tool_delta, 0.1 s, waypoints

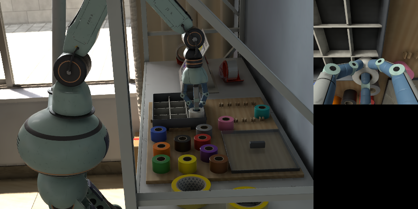R 109 660 1528, 1 99 -11, 87 -6 -49, 13, tips 0 -14 145, 12 7 146, -15 8 147. Base. Camera 736, -2 39 92, 100 5 0

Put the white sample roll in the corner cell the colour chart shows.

R502498514500500500487t499504498i491499497m513493493 B500500500
